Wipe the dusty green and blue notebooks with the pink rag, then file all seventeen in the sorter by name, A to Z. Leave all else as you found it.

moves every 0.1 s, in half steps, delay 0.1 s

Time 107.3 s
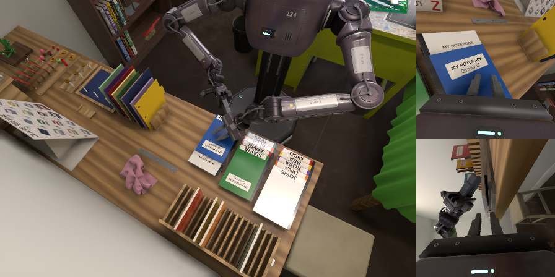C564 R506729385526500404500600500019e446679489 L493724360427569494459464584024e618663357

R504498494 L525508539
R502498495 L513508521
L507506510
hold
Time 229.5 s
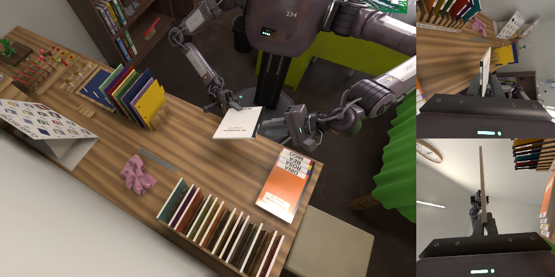C564 R517691366543447427518584449006e452691475 L532660330421556524465425556024e649625365

hold
L499502503502502504500
L494510501506504508500
L488518498508506514500
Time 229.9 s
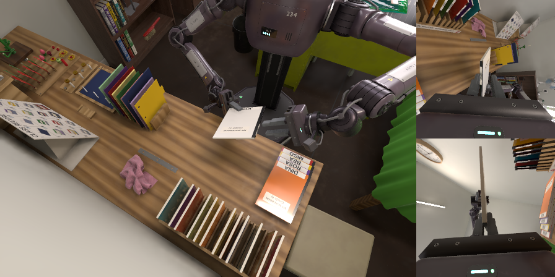C564 R517691366543447427518584449006e452691475 L532661330420554526467424556024e648626365

L484524498513510521500
L477528501513510521500
L467526510507506512500
R499498503 L463518516502502506476
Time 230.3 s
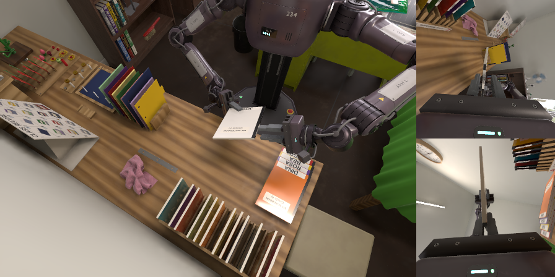C564 R517691365543447427518584450006e452691475 L527667329416541535481416551024e645634361

L470512517
L483506512
L493502505
hold
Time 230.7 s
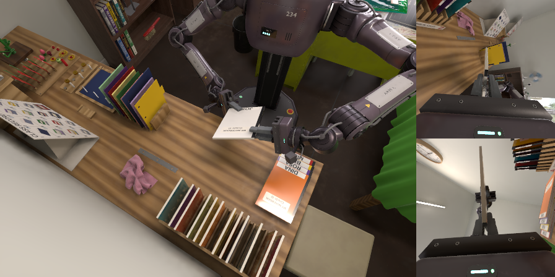C564 R516691366543447427518584449007e452691475 L522669332415539536482416551007e643635360

hold
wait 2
R501498502501500502513
hold
hold
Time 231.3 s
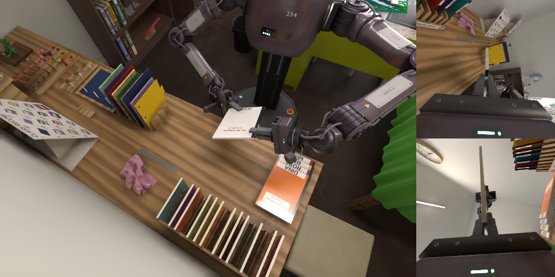C564 R517691366543447427518584449007e452691475 L522669332415539536482416550006e643635360

hold
hold
hold
R505504511 L505492496498498501500
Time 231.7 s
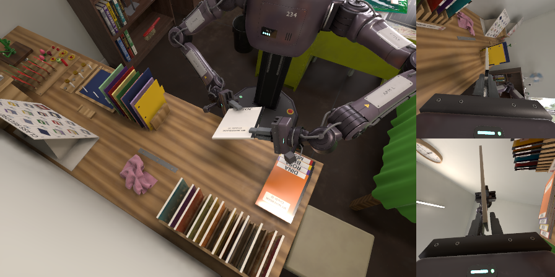C564 R517691365543447427518585450019e452691475 L522669332415540535482416551006e643635360

R511512530 L511484480496496500500
R522524543 L511484474488490498500
R537536547504502500500 L503492477479482496500
R550540531510504502500 L498496481474478496500
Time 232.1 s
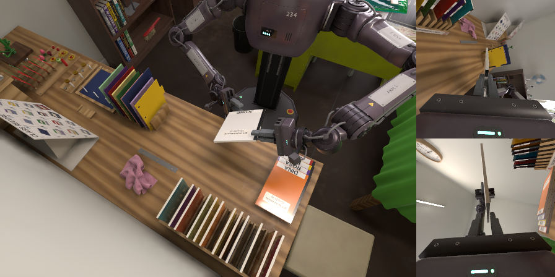C564 R520695372543448426517585450019e453692479 L523667327414543527478420555006e645633362

R562540502514506503500 L497498484474478496500
R569540477519508503500 L498498481474478496500
R572542469522508506500 L498500479472478497500
R572540469522508506500e538536466 L497498482472478497500
